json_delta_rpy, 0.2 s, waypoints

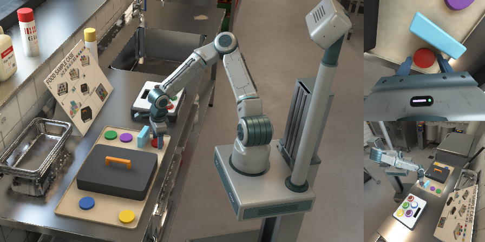R 389 -256 21, 1 -1 -100, 11 -99 1, 67. Base. Camera 653 1225 1217, -20 -79 -58, -98 21 4

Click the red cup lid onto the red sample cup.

{"arm": {"position": {"x": 0.0, "y": -0.1, "z": -3.1}, "rotation": {"roll": 0.0, "pitch": -0.1, "yaw": 0.0}}}
